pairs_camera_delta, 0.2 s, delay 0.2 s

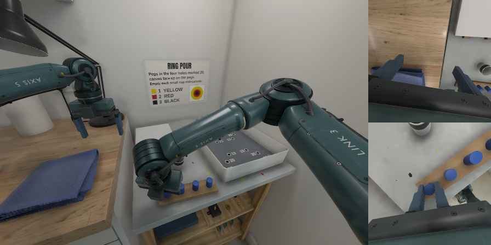R -58 219 392, 4 71 70, 98 9 -15, 22. L -291 37 441, 0 89 46, 99 -7 14, 110. Base. Head -9 28. Camera 410, 0 -89 -46

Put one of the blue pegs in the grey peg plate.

R: position x=+0 y=-6 z=-3 rotation rx=+0.0 ry=+0.0 rz=+0.1 grip=-12 | L: position x=+0 y=+0 z=+0 | base forward=+0 left=+0 turn_left=+0.0
